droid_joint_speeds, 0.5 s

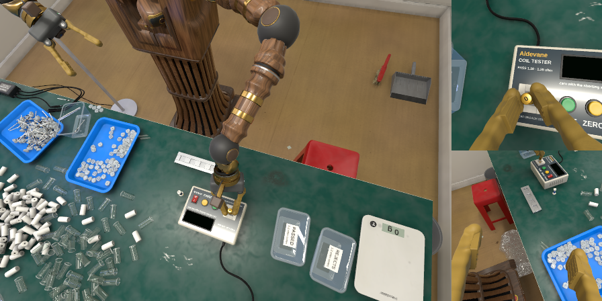R joints 130 49 67 126 119 32 15, 399 -41 317, 22 74 -64, 82 -49 -28, 100. L joints 108 50 47 74 -98 -41 -127, 640 464 102, 52 18 -84, 34 -94 0, 11. Torso joints 325. Camera 710 538 757, -34 -20 -92, -33 94 -9

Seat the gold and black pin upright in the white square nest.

[0.00, 0.00, 0.00, 0.00, 0.00, 0.00, 0.00, 0.00, -0.05, -0.01, -0.02, -0.01, -0.02, 0.05, 0.04, 1.00, 0.000]
